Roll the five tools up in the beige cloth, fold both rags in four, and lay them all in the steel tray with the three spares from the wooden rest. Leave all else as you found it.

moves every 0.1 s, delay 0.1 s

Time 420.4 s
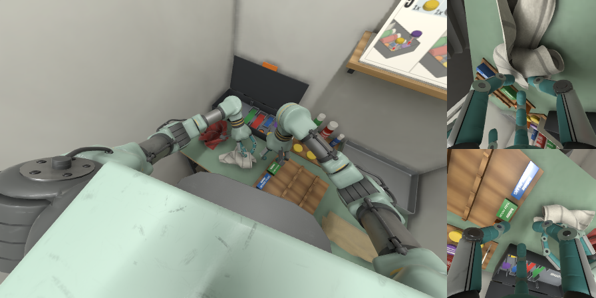C560 R557647328500600500421500562044t500470647i526515646m474515646e598605274 L535668343532582452457558569026t500520647i519489646m482489647e463609325 E522560

L499499500t500495500i496502500m504502500
L498499501t500495500i496502500m504502500
Lt500495500i496502500m504502500
L498498501t500495500i496502500m505502500
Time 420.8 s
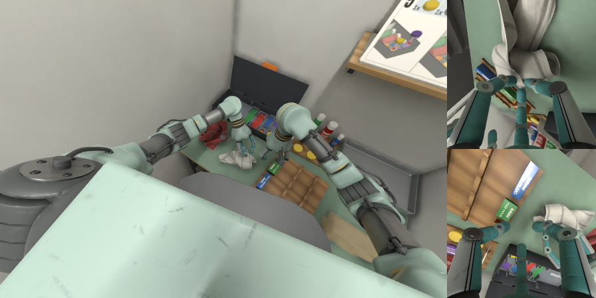C560 R557647328500600500421500562044t500470647i526515646m474515646e598605274 L535668343532582452457558569015t500514647i514491646m486492647e463609325 E522560

L498498501t500495500i496502500m505503500
L497497502t500495500i496503500m505503500
Lt500495500i496503500m505503500
L498497501t500494500i496503500m505503500
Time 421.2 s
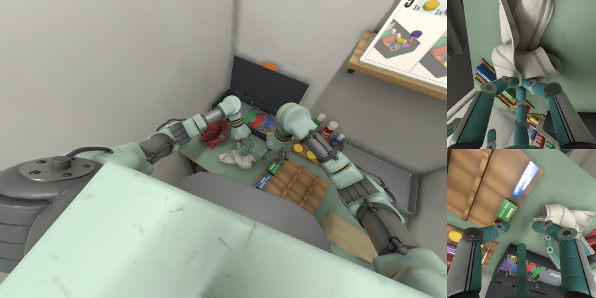C560 R557647328500600500421500562044t500470647i526515646m474515646e598605274 L534668344532582452457558569005t500509647i510493647m491494647e463609325 E522560

L499497501t500493499i495503500m506504499
L499495501t500497498i495504499m506505498
L499494500t500498498i494505499m507505498
Lt500491495i492506495m507505495
